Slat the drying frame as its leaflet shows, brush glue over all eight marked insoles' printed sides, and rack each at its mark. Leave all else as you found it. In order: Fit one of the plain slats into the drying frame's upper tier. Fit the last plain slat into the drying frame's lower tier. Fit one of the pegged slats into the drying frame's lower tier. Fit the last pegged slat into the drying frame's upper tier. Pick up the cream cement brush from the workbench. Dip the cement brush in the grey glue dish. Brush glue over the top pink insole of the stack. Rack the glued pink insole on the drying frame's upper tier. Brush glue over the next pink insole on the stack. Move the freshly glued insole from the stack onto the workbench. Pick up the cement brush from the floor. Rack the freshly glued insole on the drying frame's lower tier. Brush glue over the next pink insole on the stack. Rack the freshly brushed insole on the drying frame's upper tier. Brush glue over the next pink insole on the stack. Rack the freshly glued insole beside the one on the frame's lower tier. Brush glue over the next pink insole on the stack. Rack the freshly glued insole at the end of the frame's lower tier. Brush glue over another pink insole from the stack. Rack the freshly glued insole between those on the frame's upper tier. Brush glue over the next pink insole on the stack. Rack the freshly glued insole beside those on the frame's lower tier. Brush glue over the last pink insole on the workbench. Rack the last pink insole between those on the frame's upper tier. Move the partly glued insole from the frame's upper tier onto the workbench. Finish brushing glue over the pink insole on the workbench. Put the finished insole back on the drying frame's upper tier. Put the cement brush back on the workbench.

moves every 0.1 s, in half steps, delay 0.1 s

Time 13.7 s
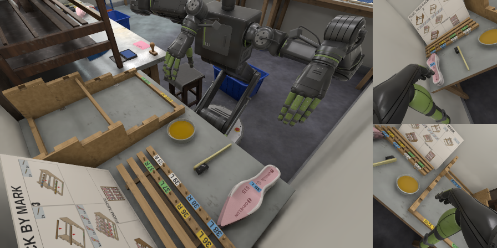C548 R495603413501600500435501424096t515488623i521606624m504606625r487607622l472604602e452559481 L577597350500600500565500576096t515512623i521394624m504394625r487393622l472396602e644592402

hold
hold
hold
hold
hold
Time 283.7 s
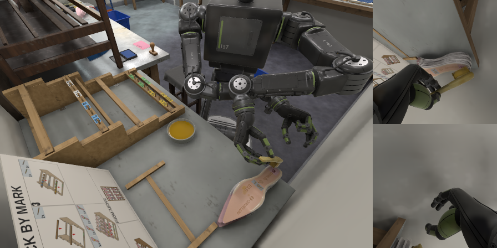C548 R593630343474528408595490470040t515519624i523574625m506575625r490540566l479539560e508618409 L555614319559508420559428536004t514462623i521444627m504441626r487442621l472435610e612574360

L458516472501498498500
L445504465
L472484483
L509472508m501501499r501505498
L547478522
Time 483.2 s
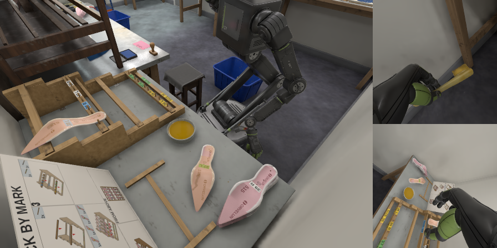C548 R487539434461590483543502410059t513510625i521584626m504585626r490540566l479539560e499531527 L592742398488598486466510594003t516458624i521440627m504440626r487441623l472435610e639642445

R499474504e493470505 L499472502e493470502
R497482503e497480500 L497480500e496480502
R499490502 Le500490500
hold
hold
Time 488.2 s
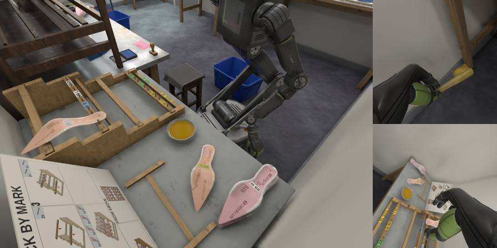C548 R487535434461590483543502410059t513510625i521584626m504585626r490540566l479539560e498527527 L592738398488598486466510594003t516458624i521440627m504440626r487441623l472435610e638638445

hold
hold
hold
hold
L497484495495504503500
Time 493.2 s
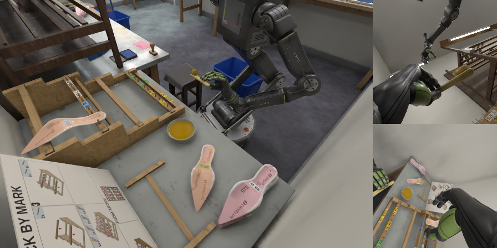C548 R487535434461590483543502410059t513510625i521584626m504585626r490540566l479539560e498527527 L518620421402482487488592462003t515458624i521440627m504440626r487441623l472435610e630621412

L496478517486504507500
L490460533474510515500
L487456539469512518500
L490460539469512518500
L494462540469510518500
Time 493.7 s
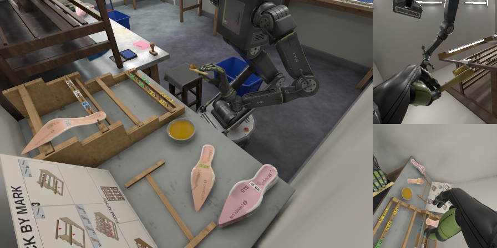C548 R487535434461590483543502410059t513510625i521584626m504585626r490540566l479539560e498527527 L515611429405469500474579445003t515458624i521440627m504440626r487441623l472435610e625621409

L497464540467510516500
L499466541467510516500
L501468541469510518500
L501470541469512518500
L504472541469512518500
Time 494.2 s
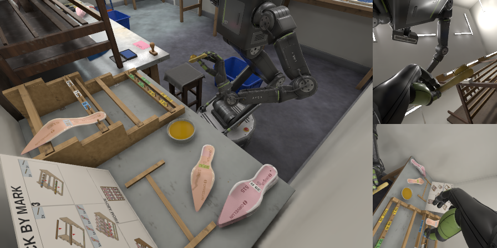C548 R487535434461590483543502410059t513510625i521584626m504585626r490540566l479539560e498527527 L515602440412457520457554428003t516458624i521440627m504440626r487441623l472435610e619619405

L506474539469510518500e480480480
L504476538469510518500
L504480535468510515500
L505484531468508515500
L506488529467508516500
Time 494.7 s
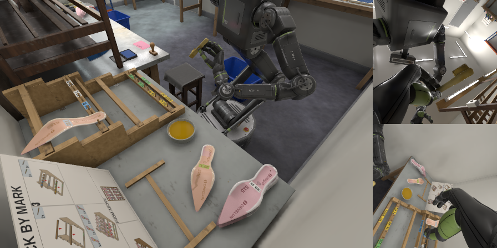C548 R487535434461590483543502410059t513510625i521584626m504585626r490540566l479539560e498527527 L516597450422453541444523420003t516458624i521440627m504440626r487441623l472435610e614614400

L506490527469510518500
L506494524469510518500
L507496522467508516500
L507498522467506516500
L508500521467508516500
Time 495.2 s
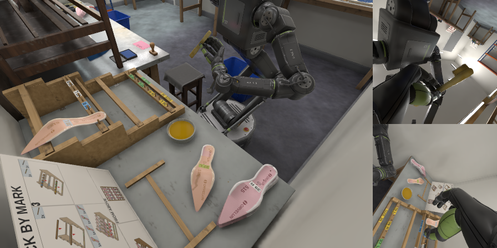C548 R487535434461590483543502410059t513510625i521584626m504585626r490540566l479539560e498527527 L518596457433457561437489423003t516458624i521440627m504440626r487441623l472435610e609610397

L508502521467508516500
L508504518467508516500
L508504518467508516500
L507502519467508516500
L502500523467508516500
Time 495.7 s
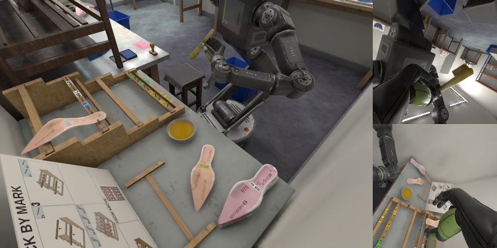C548 R487535434461590483543502410059t513510625i521584626m504585626r490540566l479539560e498527527 L520598462444469577436457436003t516458624i521440627m504440626r487441623l472435610e605606394

L492498525467508516500
L474494530470510516500
L454490534470512516500
L444488536469514518500
L444488534468512515500
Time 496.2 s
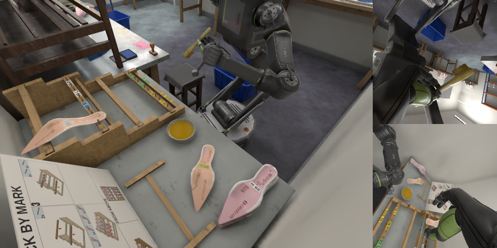C548 R487535434461590483543502410059t513510625i521584626m504585626r490540566l479539560e498527527 L512597470457486589440431460003t516458624i521440627m504440626r487441623l472435610e586607394

L448488529467510514500
L455488524467508514500
L459488520467506514500
L461490514467504514500
L471492509474502512500
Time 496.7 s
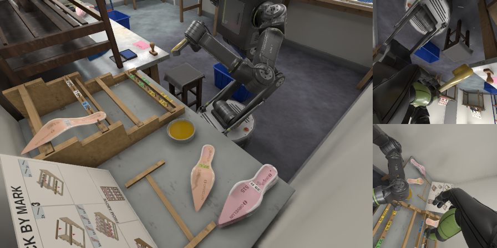C548 R487535434461590483543502410059t513510625i521584626m504585626r490540566l479539560e498527527 L499596475464510593448416489003t516458624i521440627m504440626r487441623l472435610e564599398

L481494507481502507500
L490496505
L497496503
hold
hold
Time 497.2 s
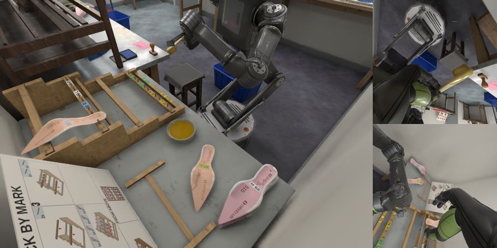C548 R487535434461590483543502410059t513510625i521584626m504585626r490540566l479539560e498527527 L496595476465517592450413496003t516458624i521440627m504440626r487441623l472435610e560596399

hold
hold
L502500504
hold
hold
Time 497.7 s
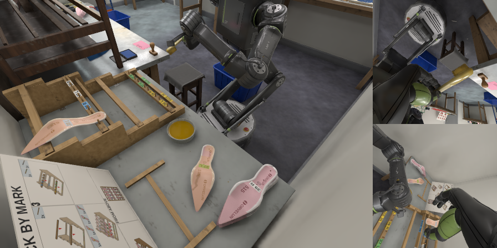C548 R487535434461590483543502410059t513510625i521584626m504585626r490540566l479539560e498527527 L496596476465516592450413496003t516458624i521440627m504440626r487441623l472435610e560596399

hold
hold
B502500504
B505501513
B509503523
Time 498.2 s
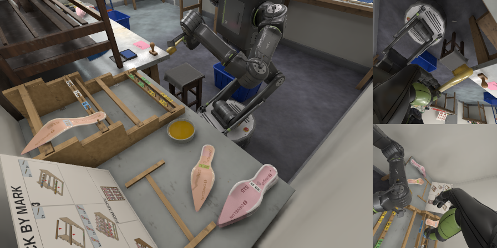C548 R488535433461590482545501411059t513510625i521584626m504585626r490540566l479539560e498527526 L496596475463517591450413496003t516458624i521440627m504440626r487441623l472435610e562596398

L500498500 B514504533
B518505543
B521506552
B524507559
B527508566
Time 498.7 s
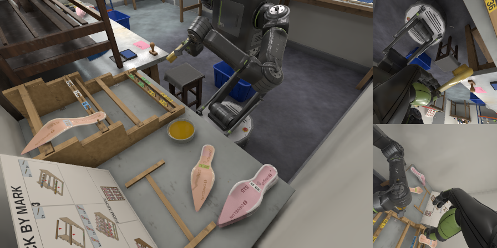C548 R496535410465590476559502420059t513510625i521584626m504585626r490540566l479539560e490527504 L497596453448517584452413487003t516458624i521440627m504440626r487441623l472435610e575596389

B529509572
B530510575
B531510577
B532510578
B531510578
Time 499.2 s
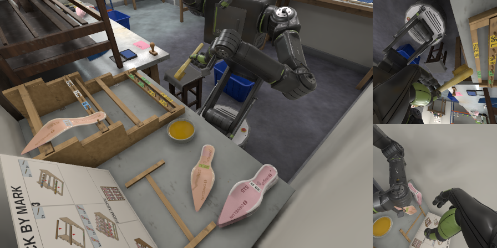C548 R519535378473590467580502440059t513510625i521584626m504585626r490540566l479539560e487527466 L508596419426516566457413474003t516458624i521440627m504440626r487441623l472435610e601596380

B531510578
B530509574
B527508568
B525508563
B522507555
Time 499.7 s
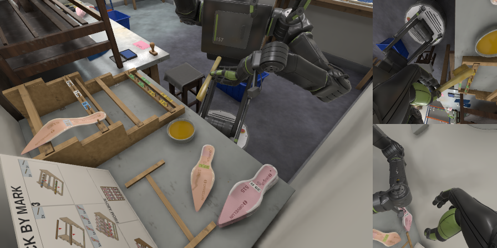C548 R548535354483590461593502464059t513510625i521584626m504585626r490540566l479539560e493527430 L527596391411516543466414463003t516458624i521440627m504440626r487441623l472435610e627596378

B520506547
B516504538
B511503528
B507502518
B503501508
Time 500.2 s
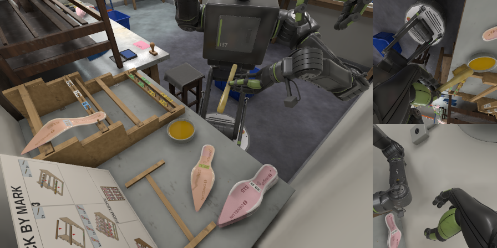C548 R565535346488590459597502476059t513510625i521584626m504585626r490540566l479539560e500527414 L538596379406516531471413459003t516458624i521440627m504440626r487441623l472435610e639596380

hold
hold
hold
hold
hold
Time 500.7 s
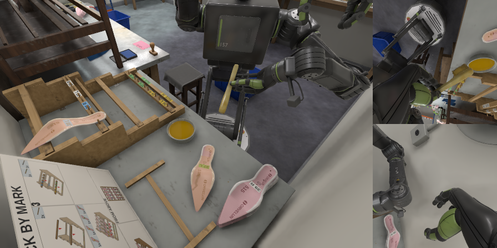C548 R565535346489590459597502477059t513510625i521584626m504585626r490540566l479539560e500527413 L539595379406517531471413459003t516458624i521440627m504440626r487441623l472435610e639596380

hold
hold
hold
hold
hold
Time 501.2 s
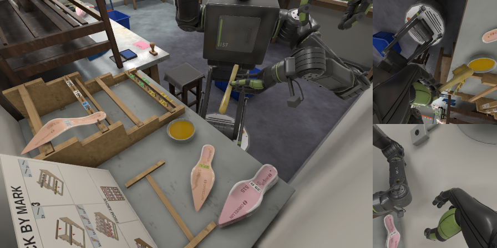C548 R565535346489590459597502477059t513510625i521584626m504585626r490540566l479539560e500527413 L539596379406516531471413459003t516458624i521440627m504440626r487441623l472435610e639596380

hold
hold
hold
hold
hold
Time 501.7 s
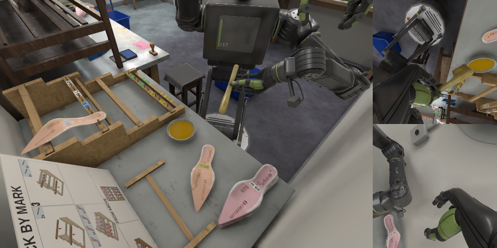C548 R565535346489590459597502477059t513510625i521584626m504585626r490540566l479539560e500527413 L539596379406516531471413459003t516458624i521440627m504440626r487441623l472435610e639596380

hold
hold
hold
hold
hold
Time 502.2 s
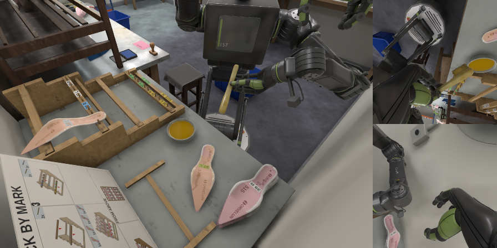C548 R565535346489590459597502477059t513510625i521584626m504585626r490540566l479539560e500527413 L539596379406516531471413459003t516458624i521440627m504440626r487441623l472435610e639596380

hold
hold
hold
hold
hold
